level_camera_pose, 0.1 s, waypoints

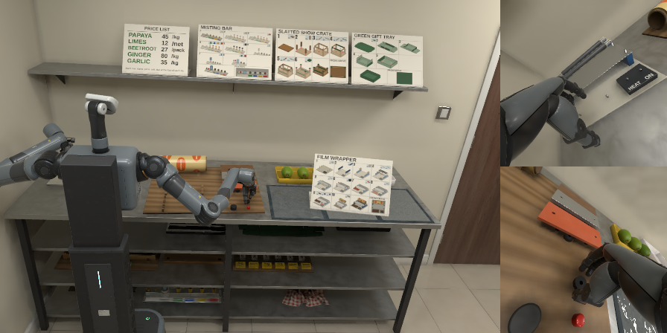R 45 1096 1874, 0 100 0, 25 0 97, 39, tips 17 19 124, 26 74 125, 6 74 124, -13 40 67. L -910 936 1918, 0 100 -1, 8 -1 -100, 53, tips 17 1 124, 28 -93 125, 6 -44 75, -13 -40 67. Base. Camera 1131, 2 43 90, 100 -6 0
R511774718500600500525500597039t500500500i500500500m500500500r500500500 L273734730500600499508499400053t500500500i500500500m500500500r500500500 B500500500

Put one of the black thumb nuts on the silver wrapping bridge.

R511776718500600499525500597039m500499500 L272734729500600499508499400052m500499500 B501500500
